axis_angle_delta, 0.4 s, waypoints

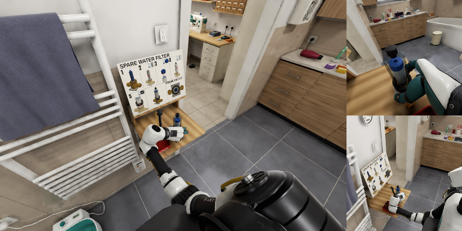R 486 -370 69, 55 -44 -71, -63 -78 -1, 70, tips 15 4 124, 24 88 125, 6 89 126, -10 42 58, -22 40 53. Base. Head -35 43. Camera 70 -49 684, 59 -42 -69, -57 -82 1

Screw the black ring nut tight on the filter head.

position: -0.2 -0.4 0.2; rotation: 0.00 -0.01 1.00 47.3; gripper: 6.9; thumb: 0.0 0.1 0.0; index: 0.0 0.1 0.0; middle: 0.0 0.1 0.0; ring: 0.0 -0.1 0.5; little: 0.0 -0.1 0.5
base: 0.0 0.0 0.0
